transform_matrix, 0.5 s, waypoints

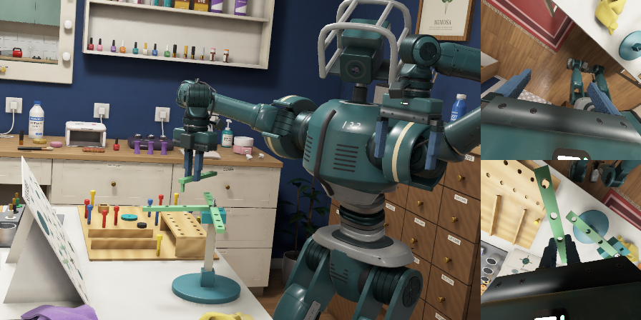R 371 -238 255, -1 1 -100, -34 94 2, 17. L 297 349 418, 0 0 -100, 0 -100 0, 110. Base. Camera 1362 1088 603, -65 -74 -17, -76 64 10
right matrix: -0.941 -0.338 -0.015 0.371 -0.338 0.941 0.015 -0.238 0.009 0.019 -1.000 0.255; gripper: 0.017
left matrix: 1.000 0.000 0.000 0.297 0.000 -1.000 0.001 0.349 0.000 -0.001 -1.000 0.418; gripper: 0.110
base: 0.000 0.000 0.000

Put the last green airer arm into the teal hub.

right matrix: -0.956 0.292 -0.044 0.369 0.290 0.956 0.033 -0.108 0.052 0.019 -0.998 0.285; gripper: 0.000
left matrix: 1.000 0.000 0.001 0.297 0.000 -1.000 -0.001 0.349 0.001 0.001 -1.000 0.418
